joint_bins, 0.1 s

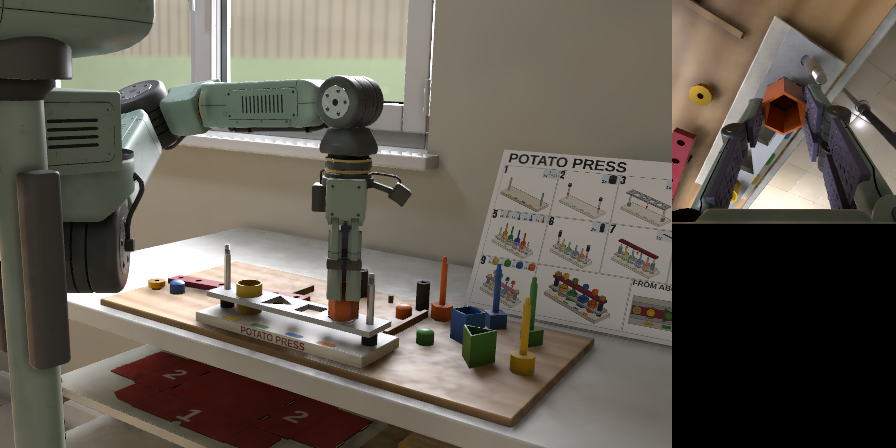R joints -47 109 71 126 64 93 -30, 554 -128 909, 0 0 -100, -80 -59 0, 36. Torso joints 572. Base. Camera -202 -748 1184, 75 63 -19, 65 -76 3

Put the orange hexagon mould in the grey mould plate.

128 127 131 129 131 126 128 65 128 128 128 128
